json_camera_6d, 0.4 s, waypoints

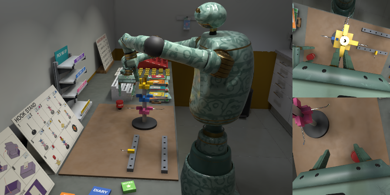R -124 -19 1664, -3 100 -5, -100 -2 4, 77. L -48 -104 1450, 25 90 35, -7 38 -92, 13. Base. Camera 1549, 0 -92 -38
{"right": {"position": [-0.124, -0.019, 1.664], "rotation": [-0.040, -0.053, -0.998, -0.999, -0.024, 0.041], "gripper": 0.077}, "left": {"position": [-0.048, -0.104, 1.450], "rotation": [0.964, -0.210, -0.160, -0.070, 0.380, -0.922], "gripper": 0.013}, "base": [0.000, 0.000, 0.000]}

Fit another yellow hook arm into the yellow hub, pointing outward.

{"right": {"position": [-0.124, -0.019, 1.664], "rotation": [-0.040, -0.052, -0.998, -0.999, -0.025, 0.041], "gripper": 0.076}, "left": {"position": [-0.047, -0.099, 1.452], "rotation": [0.965, -0.210, -0.160, -0.071, 0.380, -0.922], "gripper": 0.000}, "base": [0.000, 0.000, 0.000]}
